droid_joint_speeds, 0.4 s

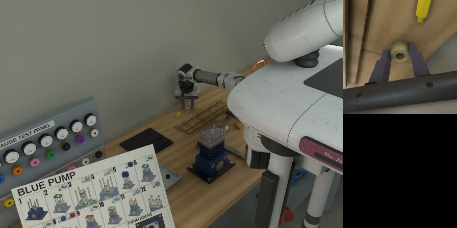R joints 50 91 -102 54 -95 73 56, 891 -316 839, 16 -21 -97, 76 65 -1, 33. Torso joints 625. Base. Camera -176 713 1751, 64 -55 -54, -67 -74 -3

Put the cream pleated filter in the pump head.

[0.01, 0.03, 0.01, 0.01, 0.01, 0.02, 0.00, 0.74, 0.000, 0.000, 0.000, 0.000]
